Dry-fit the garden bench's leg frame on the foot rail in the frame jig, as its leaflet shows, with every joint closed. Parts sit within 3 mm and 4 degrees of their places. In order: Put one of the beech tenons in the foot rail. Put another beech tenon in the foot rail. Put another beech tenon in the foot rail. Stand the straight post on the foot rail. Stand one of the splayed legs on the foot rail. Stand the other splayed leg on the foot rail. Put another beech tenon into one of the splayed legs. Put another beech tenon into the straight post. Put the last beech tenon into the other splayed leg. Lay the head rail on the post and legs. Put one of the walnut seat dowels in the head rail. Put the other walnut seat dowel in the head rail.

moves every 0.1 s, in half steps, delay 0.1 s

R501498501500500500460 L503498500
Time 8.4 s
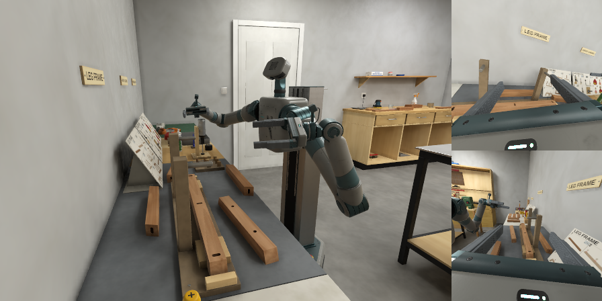C515 R459542612510507401401508490128e499569742 L526543468401507511508464593128e628615472

R493502510503504500460 L491502505497504497500
R478508523507512499460 L477508513490508493500
R459516541513520499460 L458516523482514487500
R443522556517528498460 L444522531475520479500
R430528566521534496487 L432528536471524475500
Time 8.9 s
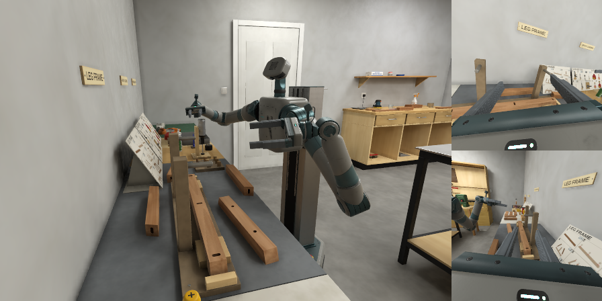C515 R455544615504511401400508497037e501567744 L522545470402512515511469594128e627613469

R424530574523536495500 L427530539470526474500
R421532577523538495500 L422532540467526474500
R420532581524540496500 L422532540467528474500
R421532583524540496500 L422532540467528474500
R425532587527538497500 L424530539467528474500
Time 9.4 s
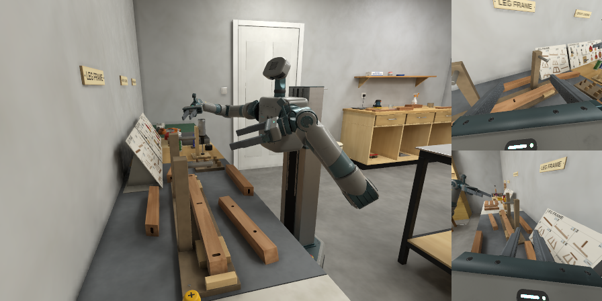C515 R440550629481525405403510522035e510552752 L507551477409532527524486596128e623596454

R431532587526536495500 L427530536467526474500
R438530589526534495500 L428530535468526475500
R447528583524532496500 L437528532472524477500
R458522575523528498500 L445524527475520479500
R467520567520522498500 L456520520478516482500e488246481
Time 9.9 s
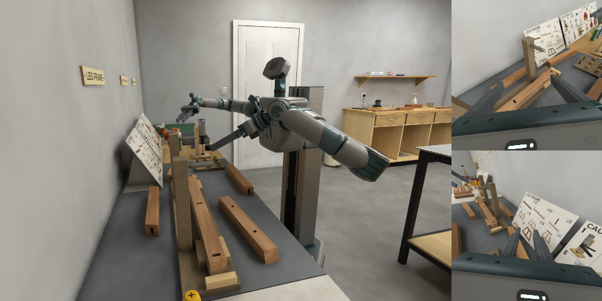C515 R428556645462541417411507544035e517540755 L493557484422553534539500592128e617563439

R476516559517518498500 L461516514481514485500
R480514549514514498500 L467512512485512490500
R488510534510510499500 L477508511490508493500
hold
hold
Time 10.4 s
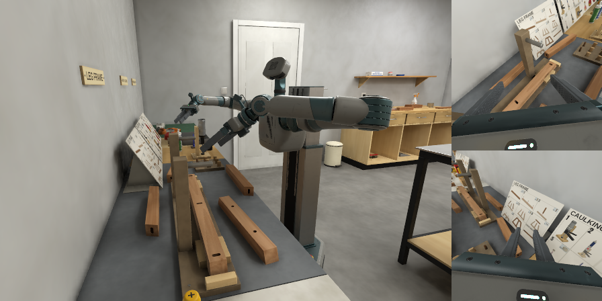C515 R423559654454549426416504554035e520534756 L486560487431564533547506588128e614523438

hold
hold
R503498500
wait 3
L503496500
hold
hold
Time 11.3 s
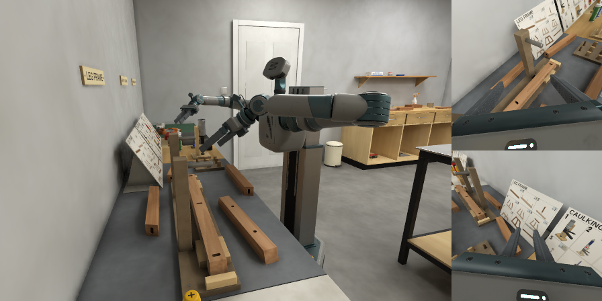C515 R423559655454550427416503555035e521534756 L485560487431564533547506588128e613520438

L503498500
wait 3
B498504500
B496511499
B494519499
B491525499
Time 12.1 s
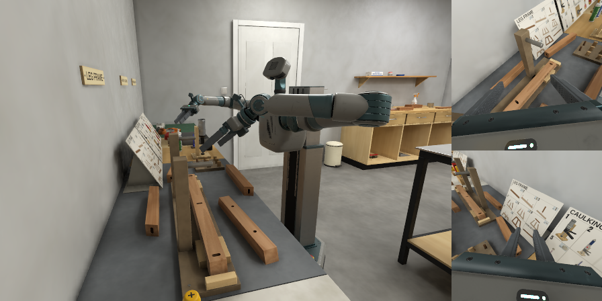C515 R423560654454550426416504555035e522534755 L486560486431564533548506588128e614520436

L506500495 B489532499
B486538498
B485544497
B482549497
B481554497
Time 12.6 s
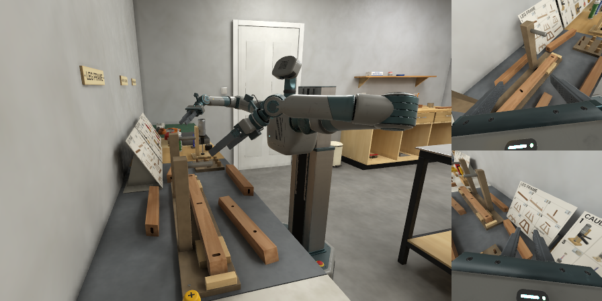C515 R435559640453550427417503555035e534534741 L497560472431564534548506588128e624520421

B479558497
B478562497
B477566497
B476568496
B475570496
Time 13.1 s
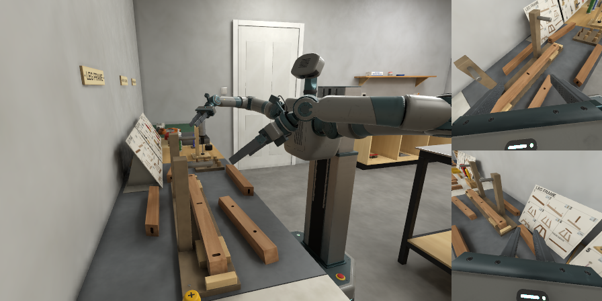C515 R455559615453550427417503556035e555534715 L515559447431564534549506587128e642520395

B475571496
B475572497
B475571497
B475570496
B476568496
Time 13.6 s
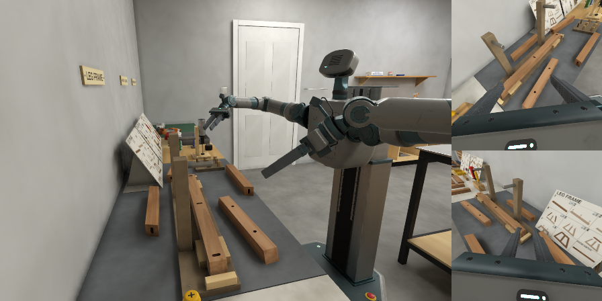C515 R478559585452550428418503557035e580534684 L536560416432564535550506586128e662520363

B477566496
B478563497
B479560497
B480555497
B482550497
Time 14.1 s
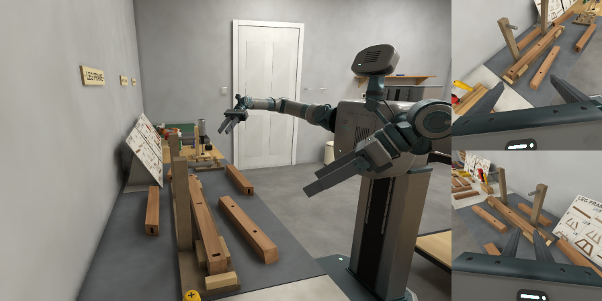C515 R500559558451550429419503558035e602534655 L555560388432564536551506586128e680520333

B484545498
B486539498
B488533498
B491526499
B493520499
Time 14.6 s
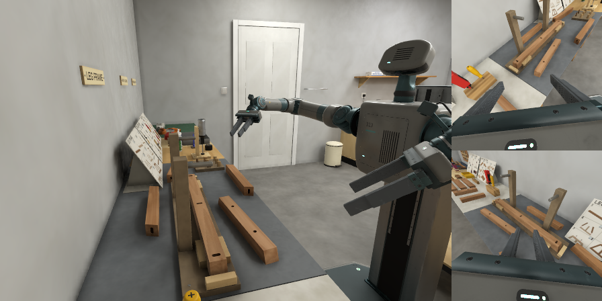C515 R514559540450550429419503559035e617534636 L568560369433564537552506585128e692520313

B496512499
B498506500
hold
hold
hold
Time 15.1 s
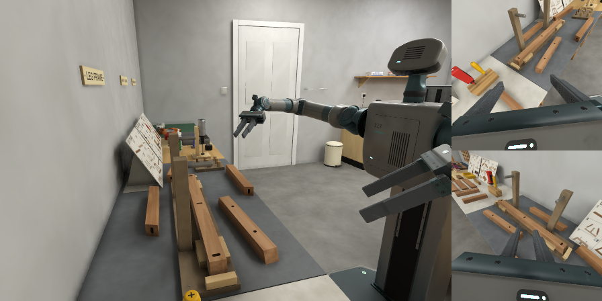C515 R517559535450550429419503559035e620534631 L571560364433564537552506585128e696520308

hold
hold
R491516525504504499500
R476534553509510497500
R459558585514516498500
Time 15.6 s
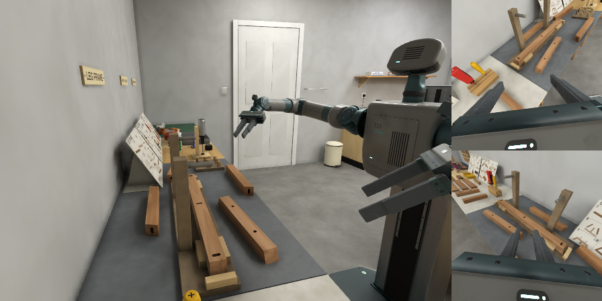C515 R517560535450550429420503559035e620534631 L571560364433564537552506585128e696520308

R449572606517522495500
R444580621519526496500
R442584631517528495500
R446584636516530493500
R449584639513534493500
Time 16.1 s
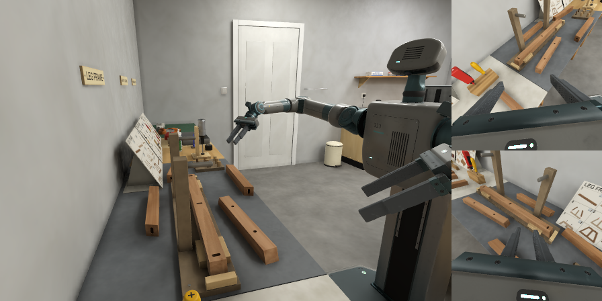C515 R507573554443558442428499569035e622531631 L571560364433564537552506585128e696520308

R453584640510536493500
R456584643507538493500
R459584643504540493500
R462580643502542493500
R466580639502542493500
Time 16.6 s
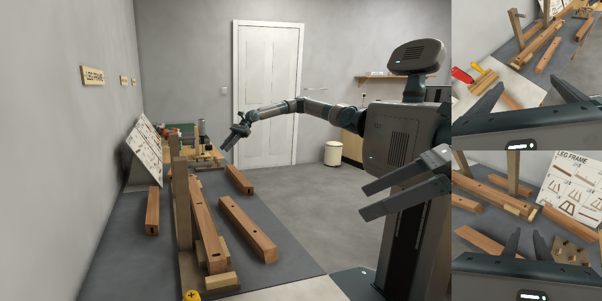C515 R498589581435564459445498584035e622530631 L571560364433564537552506585128e696520308

R469574633500540494500
R472568619500536494500
R476558605500532494500
R480546584500526497500
R485536566500520497500
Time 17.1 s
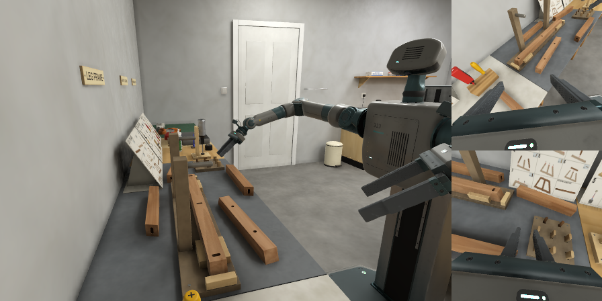C515 R491604605430567476467500595035e620535631 L571560364433564537552506585128e696520308

R492522544
hold
hold
hold
hold
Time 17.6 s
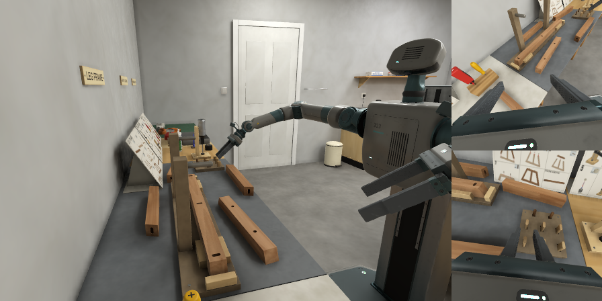C515 R489609614429568482476501597035e619539631 L571560364433564537552506585128e696520308

hold
hold
hold
R503496500
R504494499
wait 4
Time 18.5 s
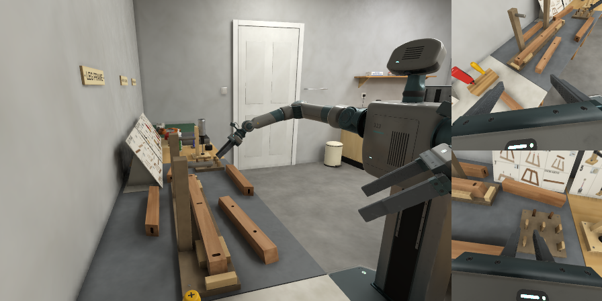C515 R489608614429568482476500597035e619538631 L571560364433564537552506585128e696520308

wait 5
R503520500500502500488
R501542499
R501556499501502499500
R501552499
R501536499
hold
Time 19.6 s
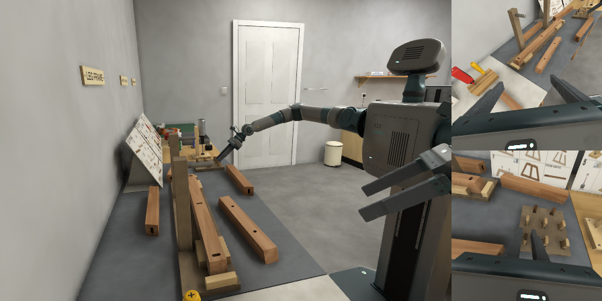C515 R489615613429568483477500597023e618542631 L571560364433564537552506585128e696520308

hold
R503500500500500500478
hold
hold
hold
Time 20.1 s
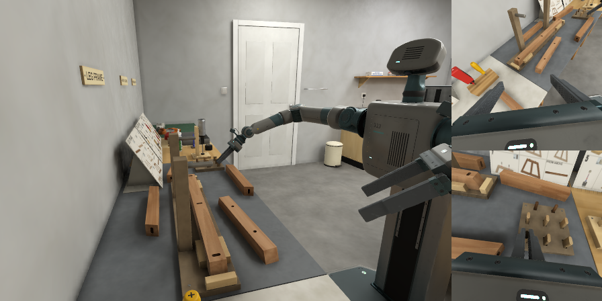C515 R489618613429568483477500597009e617543630 L571560364433564537552506585128e696520308

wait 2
R501468499
R502436493
R501404469
R503396439499498501500
R503414401
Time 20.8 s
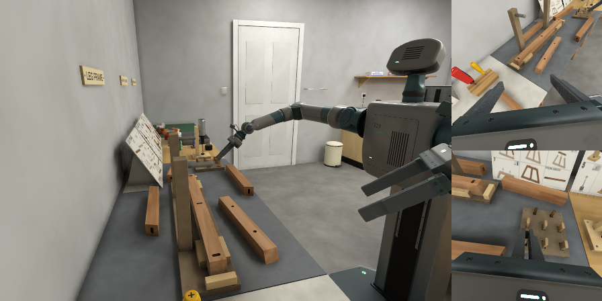C515 R489609611429568483477500597009e618540631 L571560364433564537552506585128e696520308

R501440373
R502468353
R499480344
R499486342
R499486342
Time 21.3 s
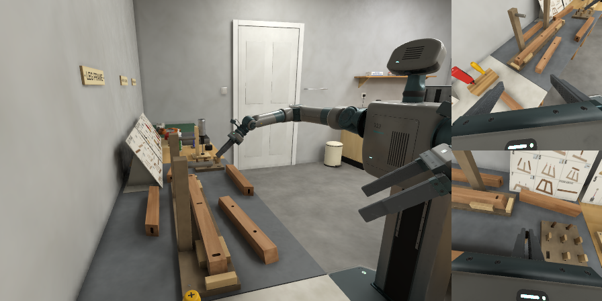C515 R489600587429568482476500597009e616543630 L571560364433564537552506585128e696520308

R499488342
R499488342e421616442
R501490340e413608431
R501490340e406598421
R501490337e401590409
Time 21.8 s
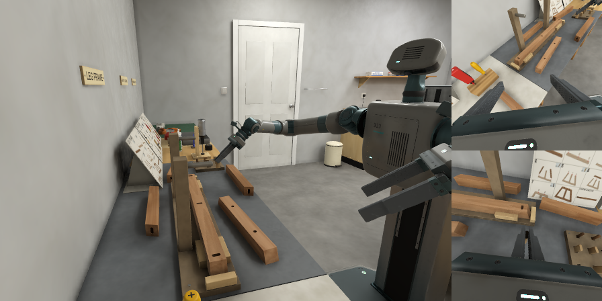C515 R489599557429568482476500597009e604565622 L571560364433564537552506585128e696520308

R499490339
R499490339
R501490340
R501490340
R502490339
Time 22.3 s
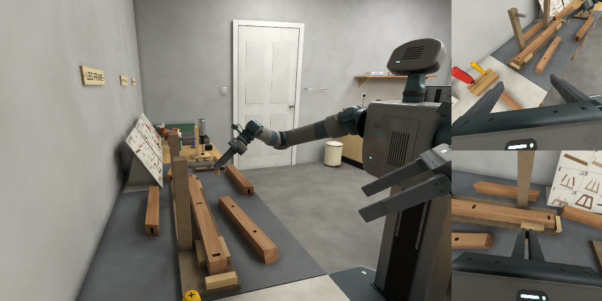C515 R488598526429568482476500597009e586581604 L571560364433564537552506585128e696520308

R502490339
R501492340
R501492340
R501492340
R502490342
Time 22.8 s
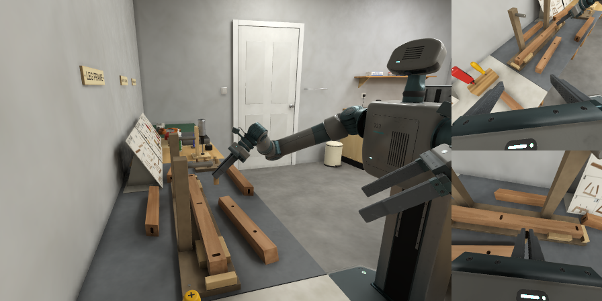C515 R488596495429568482476500597009e569589578 L571560364433564537552506585128e696520308

R502490342e441498355
R502492342e442474368
R502492342e441450377
R502490342e441426385
R501490343e448426381
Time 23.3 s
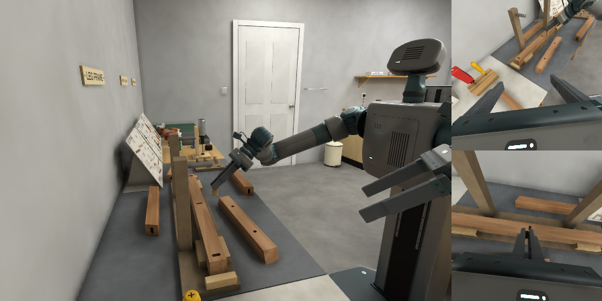C515 R488595465429568483477500597009e557587552 L571560364433564537552506585128e696520308

R501490343e456424377
R501492343500500500500e466428370
R501492343e473424366
R502492344e484432364
R502494350e493434364
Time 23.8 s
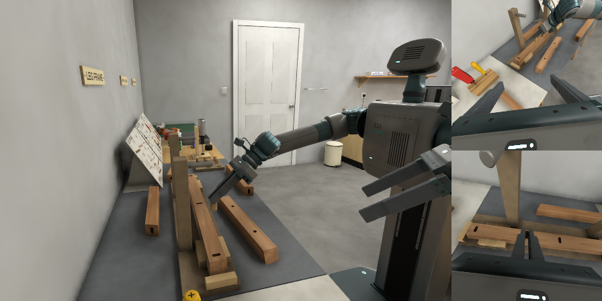C515 R487594434429568484477499597009e549573528 L571560364433564537552506585128e696520308

R502496356e503440368
R501504373e511456380
R501514390e514464396
R501520414e514468418
R501522436
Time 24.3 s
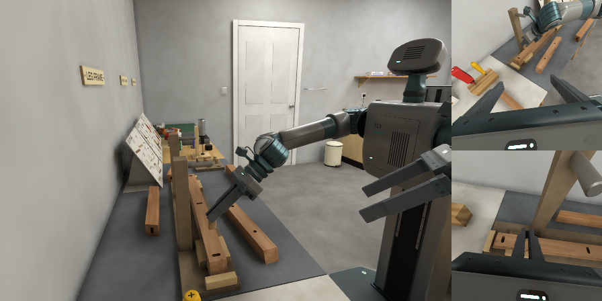C515 R487595408429568484477499597009e549562504 L571560364433564537552506585128e696520308

R501516460
hold
hold
hold
hold
hold
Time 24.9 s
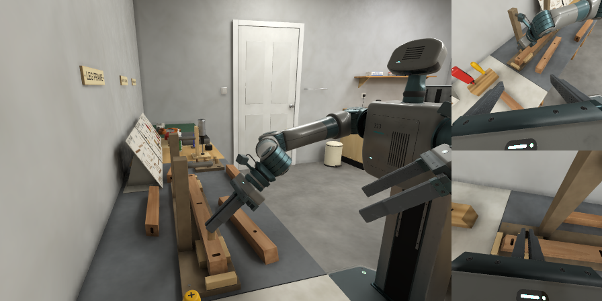C515 R487598401429568483477500597009e550560496 L571560364433564537552506585128e696520308

hold
hold
hold
R501498507
hold
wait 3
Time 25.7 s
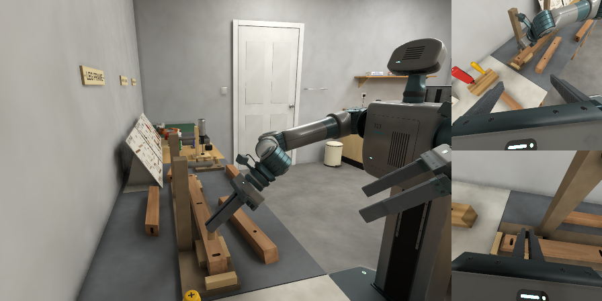C515 R487598402429568483477500597009e550560497 L571560364433564537552506585128e696520308

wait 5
R508500482
R514504462
R520508448e517486443
R521512447e517480443
R518516458e514482457
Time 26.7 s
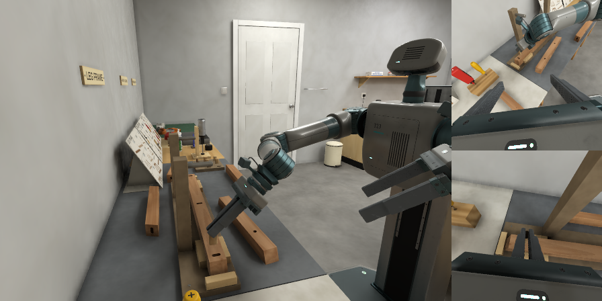C515 R489599396429568483477499597009e552560493 L571560364433564537552506585128e696520308

R514520474
R506514489
hold
hold
hold
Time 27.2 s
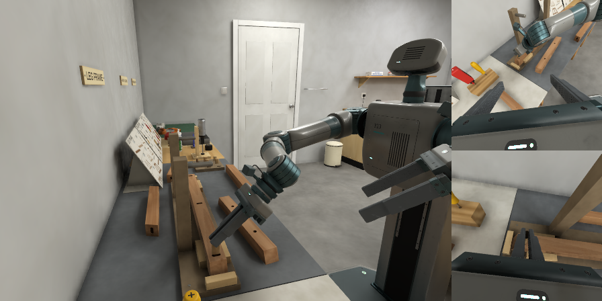C515 R490602392429568483477500597009e553558487 L571560364433564537552506585128e696520308

R501498501
hold
R501498501
R501500501
R503502503
R503504503
R503508503
R501512501
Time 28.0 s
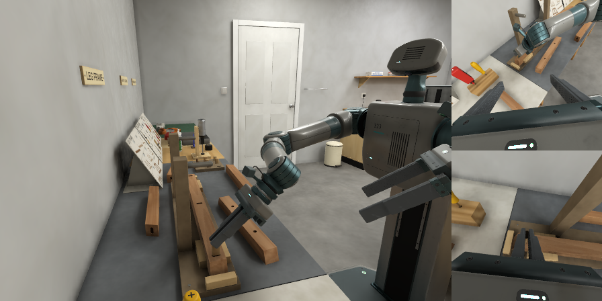C515 R491603392429568483477500597009e553558487 L571560364433564537552506585128e696520308

R501514501
R501514501
R503514503
R503514503
R501514501
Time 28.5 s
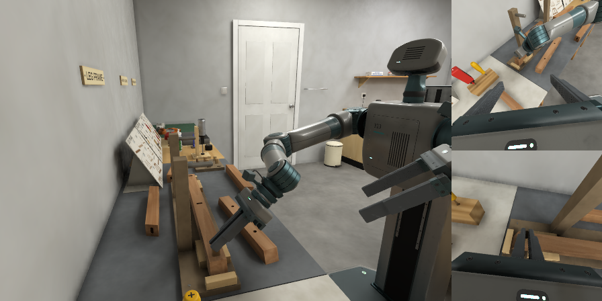C515 R491606392429568483477500597009e554560487 L571560364433564537552506585128e696520308

R501514501
R501514501
R501512501500500500517
hold
hold
